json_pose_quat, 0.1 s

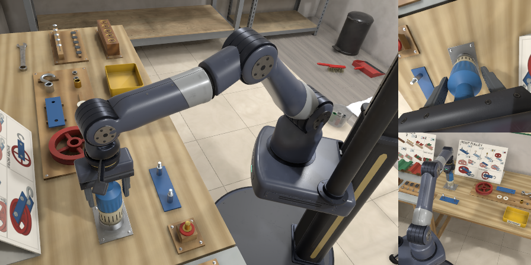R 517 408 907, 0 0 -100, 80 59 0, 68. Base. Camera 292 831 1543, 7 -74 -67, -98 -19 10
{"arm": {"position": [0.517, 0.408, 0.907], "rotation": [0.001, -0.451, -0.893, 0.002], "gripper": 0.068}, "base": [0.000, 0.000, 0.000]}

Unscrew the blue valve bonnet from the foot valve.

{"arm": {"position": [0.517, 0.408, 0.906], "rotation": [0.000, -0.652, -0.758, 0.001]}}
